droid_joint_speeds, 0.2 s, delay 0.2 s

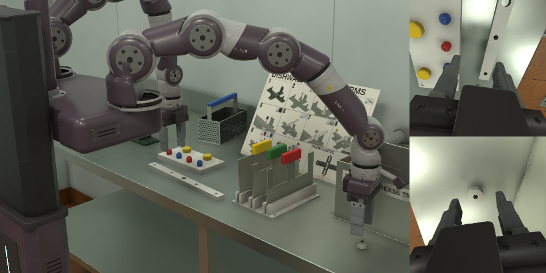R joints 47 74 17 49 1 40 -152, 414 -559 838, 1 1 -100, 97 26 1, 56. L joints -12 48 26 98 1 8 -83, 407 115 872, 0 0 -100, -100 6 0, 53. Torso joints 820. Base. Camera -707 -1257 1494, 64 70 -32, 73 -68 -2

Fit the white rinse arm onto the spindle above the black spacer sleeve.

[0.00, 0.01, 0.00, -0.01, 0.00, 0.00, 0.00, 0.41, 0.00, 0.00, 0.00, 0.00, -0.01, 0.00, 0.01, 0.44, 0.000, 0.000, 0.000, 0.00]
